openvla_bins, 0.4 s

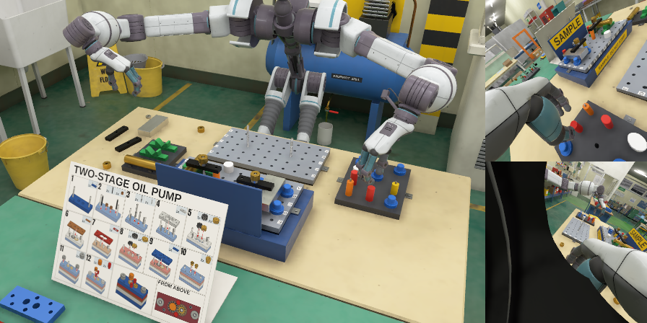R -440 -275 1729, 7 75 66, 92 21 -33, 74, tips 22 11 154, 34 105 155, 9 105 155. L 377 33 1325, 1 83 55, 76 -37 54, 35, tips 22 -31 153, 34 -86 154, 9 -86 154. Base. Camera 877, -1 -83 -55

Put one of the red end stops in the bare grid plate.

128 128 128 128 127 128 159 128 128 128 128 128 128 128 128 128 128 142 137 128 130 128 75 128 128 128 128 128 128 128 128 128 128 128 128
